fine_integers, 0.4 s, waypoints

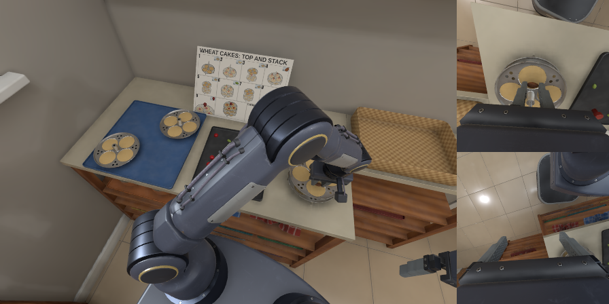R 243 -316 266, 0 0 -100, 0 100 0, 110. L 479 -90 94, 17 5 -98, -27 96 1, 23. Base. Head 27 54. Camera 37 31 739, 52 27 -81, 45 -89 0
24336,-31585,26566,1,-31394,-21,11000,47859,-9047,9363,-4091,29381,457,2345,0,0,0,4713,9423

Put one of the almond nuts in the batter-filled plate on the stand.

24331,-31561,26571,1,-31405,-10,11000,47831,-9351,8550,-4101,29361,359,1866,4,-3,-1,4708,9423
